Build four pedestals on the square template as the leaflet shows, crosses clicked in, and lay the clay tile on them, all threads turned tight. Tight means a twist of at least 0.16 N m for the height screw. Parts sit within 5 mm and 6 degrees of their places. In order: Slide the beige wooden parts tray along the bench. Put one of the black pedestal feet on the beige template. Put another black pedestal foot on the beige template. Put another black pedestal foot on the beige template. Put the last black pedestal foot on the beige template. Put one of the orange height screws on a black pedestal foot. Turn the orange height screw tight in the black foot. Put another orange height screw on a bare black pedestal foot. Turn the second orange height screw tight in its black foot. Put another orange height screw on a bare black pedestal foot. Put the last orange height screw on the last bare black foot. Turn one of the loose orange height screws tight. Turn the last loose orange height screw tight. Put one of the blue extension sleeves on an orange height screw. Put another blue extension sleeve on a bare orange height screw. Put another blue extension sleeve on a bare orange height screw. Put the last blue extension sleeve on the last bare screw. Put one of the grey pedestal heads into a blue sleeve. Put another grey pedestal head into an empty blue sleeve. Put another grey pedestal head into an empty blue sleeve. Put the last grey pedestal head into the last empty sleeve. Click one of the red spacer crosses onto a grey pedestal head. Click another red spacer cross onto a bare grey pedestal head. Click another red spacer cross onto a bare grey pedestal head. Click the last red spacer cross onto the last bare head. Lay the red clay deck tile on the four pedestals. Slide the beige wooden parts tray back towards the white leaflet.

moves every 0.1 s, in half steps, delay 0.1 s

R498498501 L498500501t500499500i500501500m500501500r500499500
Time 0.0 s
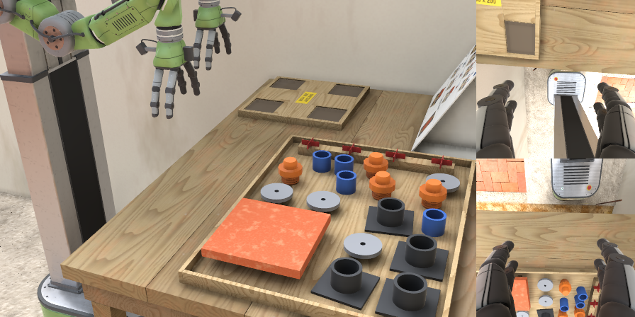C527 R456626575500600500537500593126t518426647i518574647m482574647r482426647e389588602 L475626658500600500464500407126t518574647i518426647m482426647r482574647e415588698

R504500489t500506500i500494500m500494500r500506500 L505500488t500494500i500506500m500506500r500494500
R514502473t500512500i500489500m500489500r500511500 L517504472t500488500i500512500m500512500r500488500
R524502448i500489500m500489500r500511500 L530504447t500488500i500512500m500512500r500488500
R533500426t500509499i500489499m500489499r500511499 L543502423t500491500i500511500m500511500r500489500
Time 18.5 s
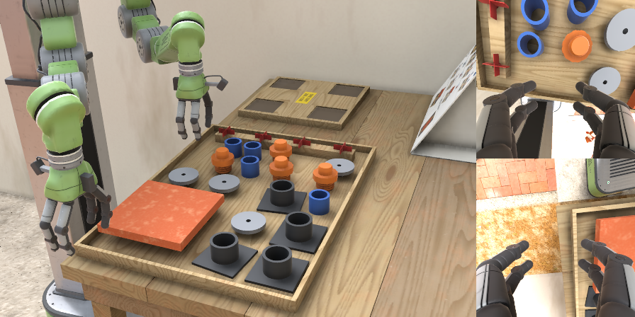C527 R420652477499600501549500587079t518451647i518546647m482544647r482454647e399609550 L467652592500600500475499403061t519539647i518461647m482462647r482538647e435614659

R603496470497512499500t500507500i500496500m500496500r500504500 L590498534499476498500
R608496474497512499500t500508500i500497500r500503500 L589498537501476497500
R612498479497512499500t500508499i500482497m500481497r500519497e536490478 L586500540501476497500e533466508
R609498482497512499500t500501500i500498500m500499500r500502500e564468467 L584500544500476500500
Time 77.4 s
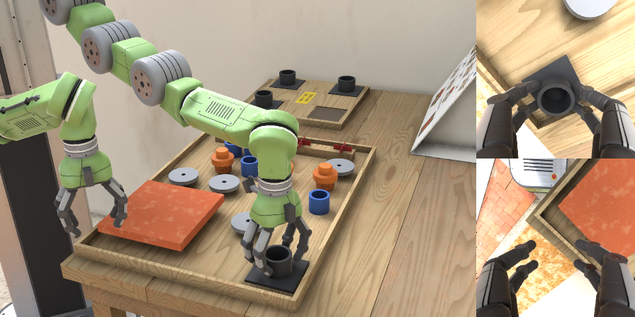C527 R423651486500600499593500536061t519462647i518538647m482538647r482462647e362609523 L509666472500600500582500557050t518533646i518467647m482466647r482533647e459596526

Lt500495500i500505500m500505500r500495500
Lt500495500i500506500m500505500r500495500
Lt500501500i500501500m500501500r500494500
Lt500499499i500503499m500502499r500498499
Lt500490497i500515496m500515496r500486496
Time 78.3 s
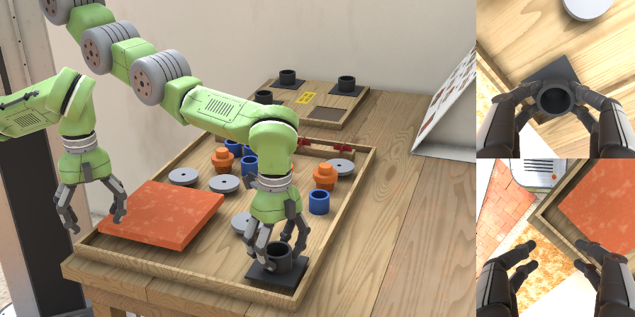C527 R423647486500600499593500536061t519462647i518538647m482538647r482462647e362607523 L509663472500600500582500557037t519527646i518473646m482473646r482526646e459596526

L506428495t499484495i500524492m500524493r500477492
L506442495t499481494i500527490m500527491r500473490
R505504497 L514464502501502502500t499479493i500530488m500530489r500470488
L527486518501506502500t499478492i500532487m500532487r500469487
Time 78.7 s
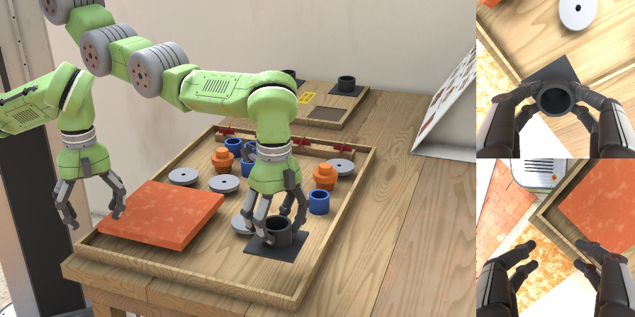C527 R423646486500600499593500536061t519462647i518538647m482538647r482462647e362606523 L509648472501600500583499556037t519527646i518473646m482473646r482526646e459592526

L543502541501512502500
L555506562500516500500
Re486506507 L563506578500518500500e509510551
L564504589500520500500
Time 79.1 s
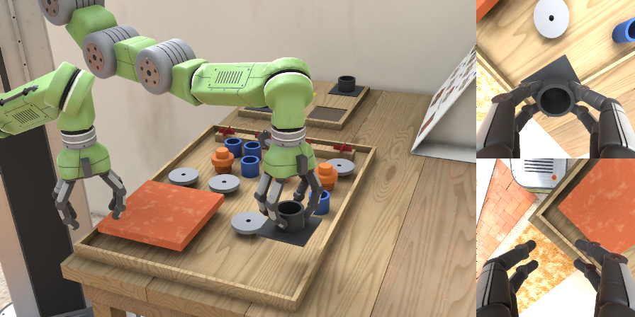C527 R423646486500600499593500536061t519462647i518538647m482538647r482462647e362606523 L517647483500600500587500549037t519526646i518473646m482473646r482526646e462592531

L562504594503522501500
L558506596503522501500
L555504598502520499500
L551506600500520500500
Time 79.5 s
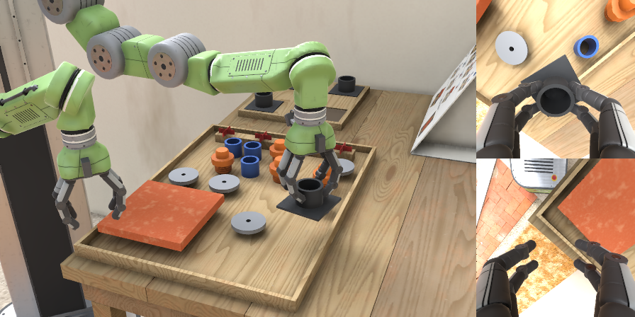C527 R423646486500600499593500536061t519462647i518538647m482538647r482462647e362606522 L529647504500600500594500535037t519526646i518473646m482473646r482526646e466592541

L544506599500522500500
L538504595503520501500
L532504583503516501500
L525504561502514499500
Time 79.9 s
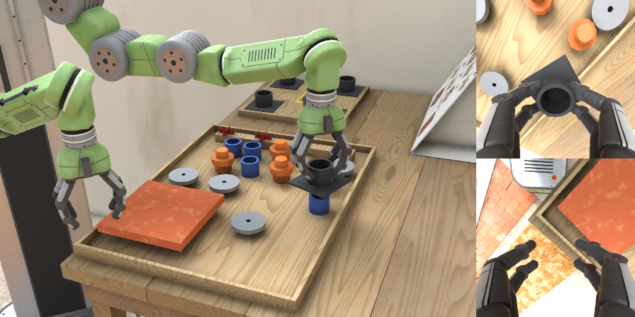C527 R423646486500600499593500536061t519462647i518538647m482538647r482462647e362606522 L536647525500600500598500521037t519526646i518473646m482473646r482526646e469594553

L517506539
L510506515501504502500
hold
hold
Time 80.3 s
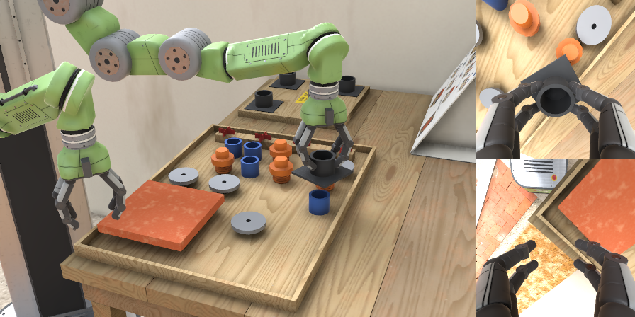C527 R423646486500600499593500536061t519462647i518538647m482538647r482462647e362606522 L538647532500600500599500515037t519526646i518473646m482473646r482526646e469594557

hold
B497502505
B487506519
B473511538
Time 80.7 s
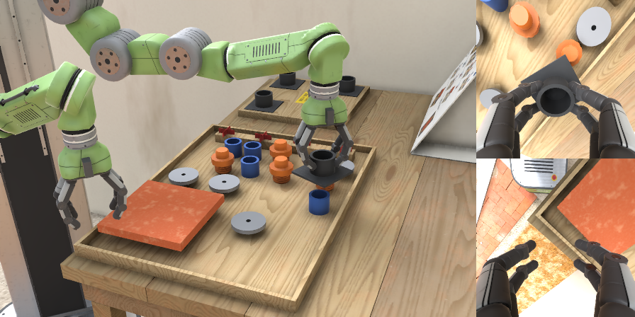C527 R424646487500600500593500537061t519462647i518538647m482538647r482462647e363606523 L539647534500600500599500516037t519526646i518473646m482473646r482526646e470594558

B462514553
B459516558
B461515554
L490492498 B469510541
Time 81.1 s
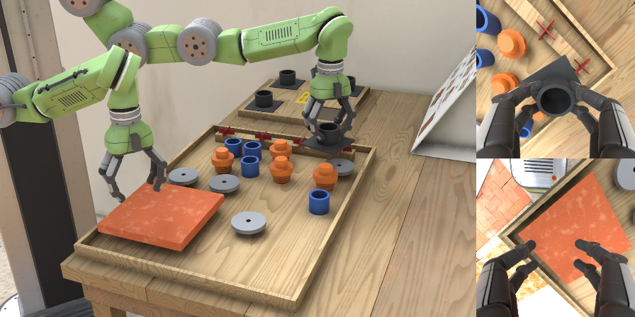C527 R442647515499600499586501550061t519462647i518538647m482538647r482462647e371607540 L548649579499600500595501531037t519526646i518473646m482473646r482526646e472594589

B481504522
B492503513
Li501532487m501531488r501469488 B494513521
B491526540
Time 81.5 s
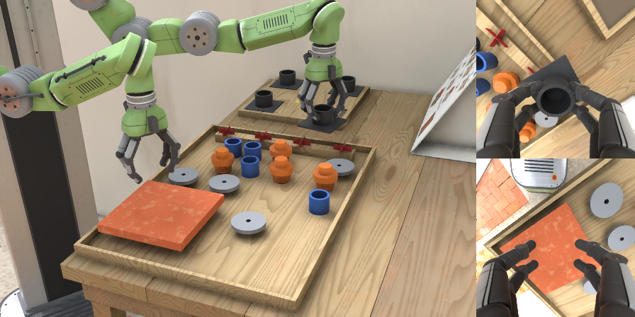C527 R445646528501600499583500556061t519462647i518538647m482538647r482462647e375607551 L547646599500600500593500537037t519526646i518473646m482473646r482526646e471594608

B487537554
Li501532487m501531488r501469488 B485541558
Li501532487m501531488r501469488 B486538552
Li501532487m501531488r501469488 B490528537
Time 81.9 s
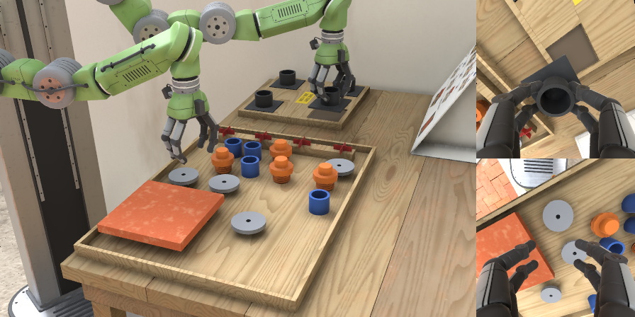C527 R469647556499600499573501568061t519462647i518538647m482538647r482462647e392607565 L559649642499600500586501551037t519526646i518473646m482473646r482526646e480594635

Li501532487m501531488r501469488 B496513518
Li501532487m501531488r501469488
L491492482504500498500i501532487m501531488r501469488
Li501532487m501531488r501469488
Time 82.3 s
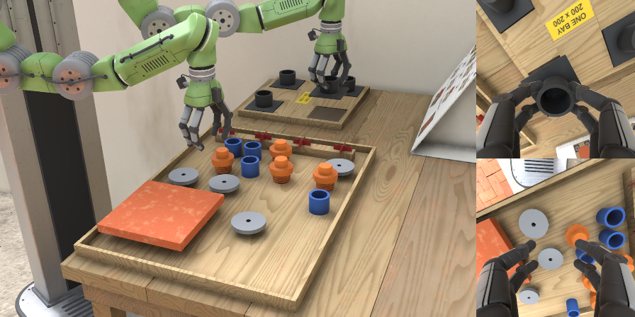C527 R473647565500600499570500571061t519462647i518538647m482538647r482462647e400607573 L559647654500600500583500555037t519526646i518473646m482473646r482526646e482594649

Lt499478492i501532487m501531488r501469488
Li501532487m501531488r501469488
Li502532487m502531488r502469488
Li502532487m502531488r502469488
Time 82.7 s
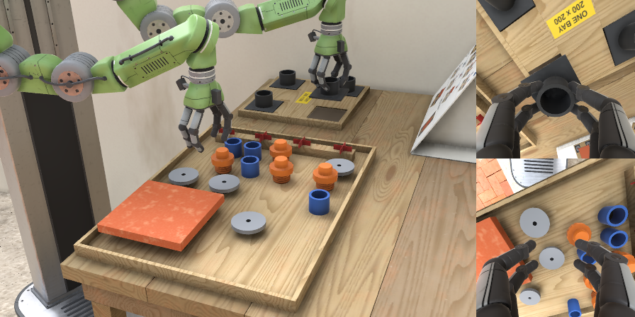C527 R474647565500600499570501571061t519462647i518538647m482538647r482462647e400607573 L560649655499600500583501555037t519526646i518473646m482473646r482526646e483594649

Li502532487m502531488r502469488
Li502532487m502531488r502469488
Li502532487m502531488r502469488
L496504502i502532487m502531488r502469488
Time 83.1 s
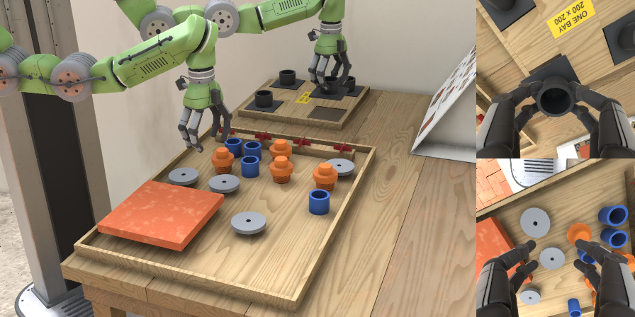C527 R473647564500600500570500571061t519462647i518538647m482538647r482462647e400607573 L559648654500600501583500555037t519526646i518473646m482473646r482526646e483594649

L496514502500504500500i502532487m502531488r502469488
L495528498i502532487m502531488r502469488
L494546496500504500500i502532487m502531488r502469488
L495554498i502532487m502531488r502469488
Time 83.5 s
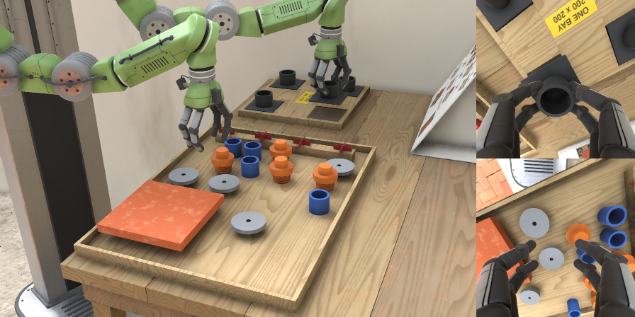C527 R474647565500600499570501571061t519462647i518538647m482538647r482462647e400607573 L559652654499600500584500554037t519526646i518473646m482473646r482526646e482596649

L497546499i502532487m502531488r502469488
L498528501i502532487m502531488r502469488
Li502532487m502531488r502469488
Li502532487m502531488r502469488
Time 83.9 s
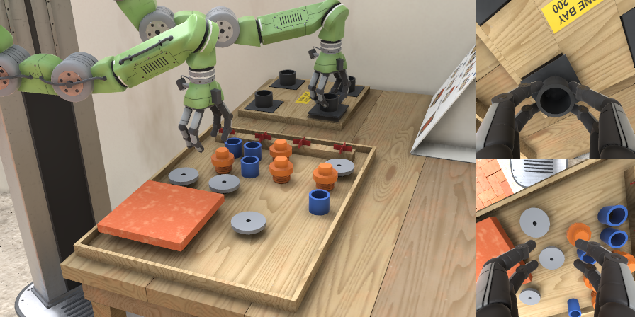C527 R474647565500600499570500571061t519462647i518538647m482538647r482462647e400607573 L559661654499600500585501553037t519526646i518473646m482473646r482526646e482601649

Li502532487m502531488r502469488
Li502532487m502531488r502469488
L497498499i502532487m502531488r502469488
Li502532487m502531488r502469488
Li502532487m502531488r502469488
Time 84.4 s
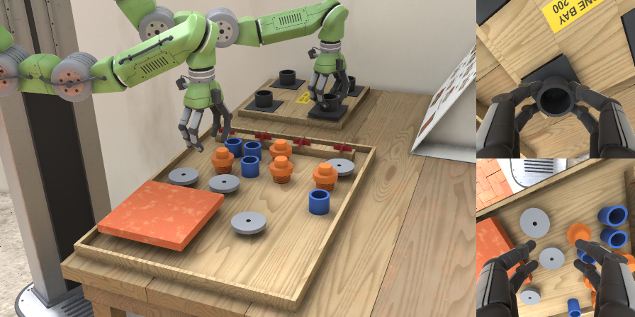C527 R474647565500600499570500571061t519462647i518538647m482538647r482462647e400607573 L559661654499600500585500553037t519526646i518473646m482473646r482526646e482601649

Li502532487m502531488r502469488
Li502532487m502531488r502469488
Li502532487m502531488r502469488
L494498501i502532487m502531488r502469488
L491500500i502532487m502531488r502469488
L490502498499498498500i502532487m502531488r502469488
